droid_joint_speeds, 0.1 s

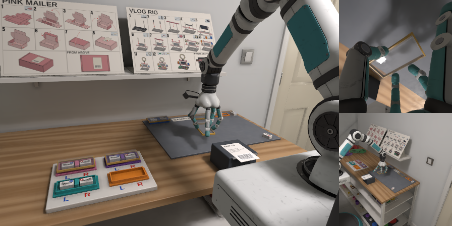R joints 4 35 98 0 48 94, 618 -43 81, 0 0 -100, -14 -99 0, 55, tips 0 -35 146, 105 -34 136, 21 29 147, -21 29 146, -103 -33 137. Torso joints 701. Base. Camera -149 446 453, 87 -36 -34, -37 -93 4

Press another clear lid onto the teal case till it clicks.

[-0.46, -0.13, 0.23, 0.06, -0.09, -0.53, 0.74, 0.000, 0.000, 0.000, 0.000, 0.000, 0.000, 0.000, 0.000, 0.000, 0.000, 0.000, 0.000, 0.000, 0.000, 0.000, 0.000, 0.000, 0.000, 0.00]
